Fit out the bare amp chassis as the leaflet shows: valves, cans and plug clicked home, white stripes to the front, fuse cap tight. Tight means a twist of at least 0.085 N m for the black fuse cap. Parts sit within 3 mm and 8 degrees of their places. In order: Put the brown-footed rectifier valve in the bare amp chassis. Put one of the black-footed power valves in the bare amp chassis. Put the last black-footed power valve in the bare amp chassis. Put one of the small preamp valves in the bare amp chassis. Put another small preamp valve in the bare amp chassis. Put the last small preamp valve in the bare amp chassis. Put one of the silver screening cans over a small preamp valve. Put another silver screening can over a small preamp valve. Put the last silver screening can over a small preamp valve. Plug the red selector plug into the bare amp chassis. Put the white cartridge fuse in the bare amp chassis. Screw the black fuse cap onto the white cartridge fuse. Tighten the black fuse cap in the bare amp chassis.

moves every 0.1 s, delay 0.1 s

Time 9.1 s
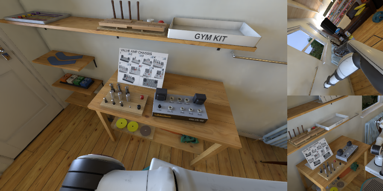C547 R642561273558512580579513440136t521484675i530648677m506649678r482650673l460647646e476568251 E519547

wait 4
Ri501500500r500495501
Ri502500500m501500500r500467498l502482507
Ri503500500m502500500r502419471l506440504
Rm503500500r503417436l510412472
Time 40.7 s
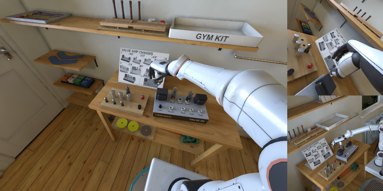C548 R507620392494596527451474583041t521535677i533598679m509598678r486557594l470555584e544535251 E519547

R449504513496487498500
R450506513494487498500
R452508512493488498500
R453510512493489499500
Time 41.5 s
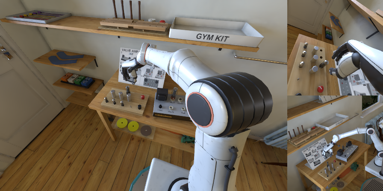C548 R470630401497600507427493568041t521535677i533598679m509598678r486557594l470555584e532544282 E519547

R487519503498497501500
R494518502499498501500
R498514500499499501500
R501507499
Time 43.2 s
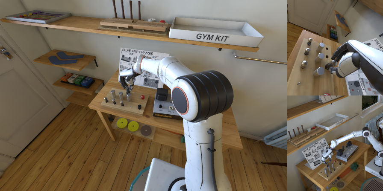C548 R467647402496600503425495566030t521541677i534591678m509593678r486557594l470555584e529550290 E519547

Rm500495500
Rt500500499i500501500m500495500
Rt500502499i500497499m500499499
Rt501515496i499491497m500494497r500500498l500501499
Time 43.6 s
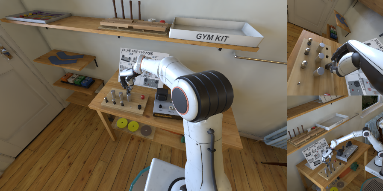C548 R467647402496600503425495566024t521542677i534588678m509588678r486557594l470555584e529550290 E519547

Rt502526492i498486496m500490495r500500496l501500496
Rt503527492i498487496m499489496r500500496l501501496
Rr500500496l501501496
Rr500500496l501501496
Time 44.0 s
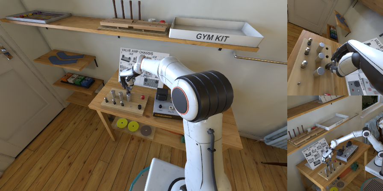C548 R467647402496600503425495566020t521545676i534586678m509587678r486557590l470556581e529550290 E519547

Rm500489495r500500496
Rr499501496l500501497
R501498498i497486495r499501496l500500497
Rr499501496l500501497
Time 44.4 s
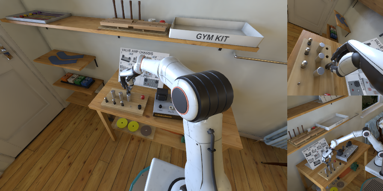C548 R467647402496600503425495566020t521545676i534586678m509587678r486557585l470557577e529549290 E519547

hold
Ri497487496r500501497l500501498
R500494499
R500485499r500502498l500501498
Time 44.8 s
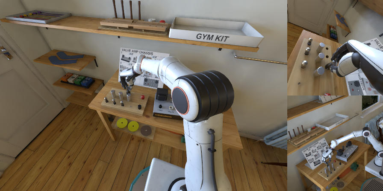C548 R467647402496600503425495566020t521545676i534586678m509587677r486558581l469558574e529549290 E519547

R503477498501500500500
R509473497502501500500
R517473494503503501500i498486495r499502499
R525473492504505501500t503526491i498485495m499488495
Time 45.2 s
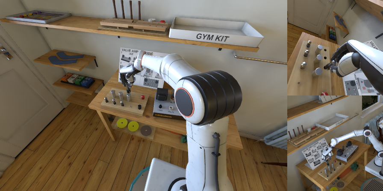C548 R469637401496600505426493567020t521545676i534586678m509587677r486559580l469559572e532545284 E519547

R534472490505506501500
R539472488506507502500t504530489i497484494m499487494
R544473486507508502500t504533488i496482494m500485494
R545475485507509502500t504534487i496481493m500484493
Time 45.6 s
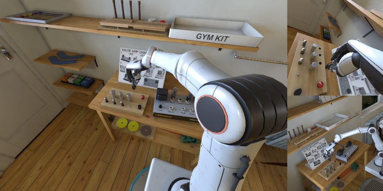C548 R484626398493599515433484573019t521546676i534586678m508587677r485561580l469559572e539538268 E519547

R545477486506510502500
R546478487505510502500
R547479487504511502500
R547480486503511502500
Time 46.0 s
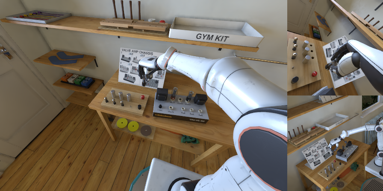C548 R504615393492596526446474580019t521546676i534585678m509587677r485561580l469559572e544535251 E519547

R547480487501511502500
R548480488500511502500
R548480488498511502500
R548480488496512501500
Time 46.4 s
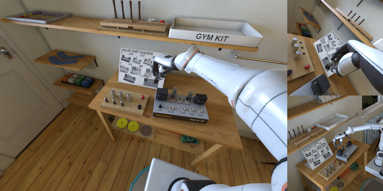C548 R525607388492595530462470587019t521546676i534585678m509587677r485561580l469559572e545535240 E519547

R546482489495511500500
R544484490494510500500
R540488492493509500500
R535495493493508499500
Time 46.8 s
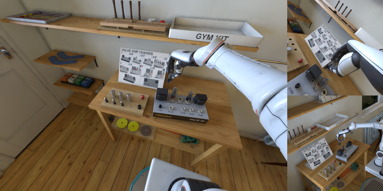C548 R544599383494597524477475594019t521546676i534585678m509587677r485561580l469559572e543535237 E519547

R531503493494507499500
R527511494495506499500
R523519496495505498500
R519527496494506498500
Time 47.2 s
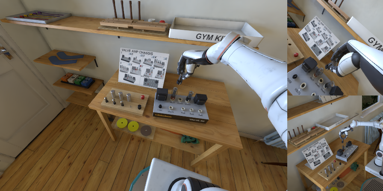C548 R557602380496598517486483598019t521546676i534585678m509587677r485561580l469559572e543535239 E519547

R515533497494506499500
R511538498494506499500
R507539499495506498500
R503534499496504498500
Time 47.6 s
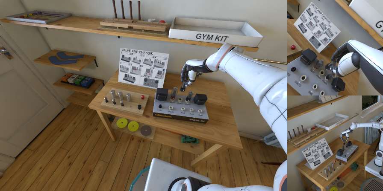C548 R563620379499600507496493600019t521546676i534585678m509587677r485561580l469559572e545535244 E519547

R501526499497503499500
R501519499498502499500
R501511499
R500504499
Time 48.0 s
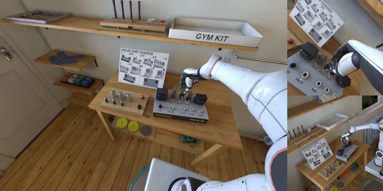C548 R564629378500600504499496600019t521546676i534586678m509587677r485561580l469559572e546535247 E519547

Rt504527491i497483494m499488495r500501499l500501500
Rt504523493i497485495m499490496
hold
R500501500500502500500
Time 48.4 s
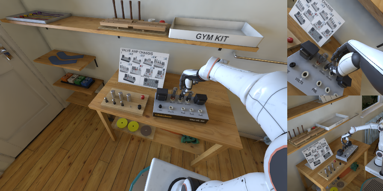C548 R564629378500600504499496600020t521545676i534585678m508587677r486561579l468560572e546535247 E519547

R500503501500504501500
R500504500501504501500
R500504499t504525492m500490496l501499500
R500503499
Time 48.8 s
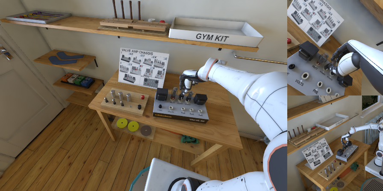C548 R564631379499600504504496600020t521545676i534585678m508587677r486561579l468560572e546535248 E519547

R500505500t504526491i497484494
R501506500t504527491m500489495
R500508499
R500509499
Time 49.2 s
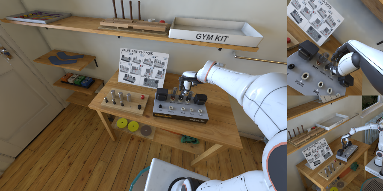C548 R564634379500600504504496600019t522545676i534585678m509587677r486561579l469559572e546535249 E519547

R500511499
R500513498t504529490i496483494m500488495
R500516498t503533488m499486494
R500517499t504535487m499485494
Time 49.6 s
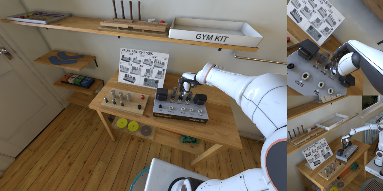C547 R564636380500600506504494600019t521546676i534585678m509587677r486561579l469559572e546535250 E519547

Ri497482494
R500513499
R500508499t504534487
R500502499
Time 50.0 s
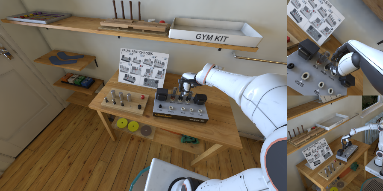C547 R564635380500600505504495600019t521546676i534585678m508587677r486561579l469559572e546535250 E519547

R500497499
R500495499
Rt504531489i497483494m500485494
R500495499500500500500t504532488m500485493
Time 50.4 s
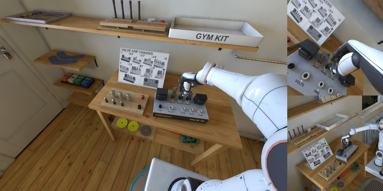C548 R564635379499600504504496600019t521546676i535586678m509587678r486561579l469559572e546535249 E519547

Rt504534487i496482493m499484493
hold
R500497499t502518495i498491497m500492497
R500498499t501500500i501500500m501500500
R500499499t501499500i501501500m501501500
R500500499t500499500i500502500m500502500
Rt500499500i500502500m500502500
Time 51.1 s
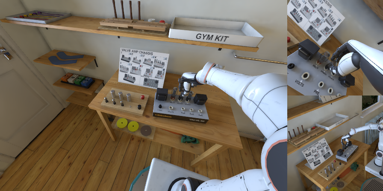C548 R564635379499600504504496600025t521543677i535588678m509590678r486561579l469559572e546535249 E519547

Rt500498500i500503500m500503500
Rt500492500i500509500m500509500r500498505l501498505
Ri499508500l500498504
Rt500495500m500504500r500497510l501497508
Rt500499500r500499506l501499505
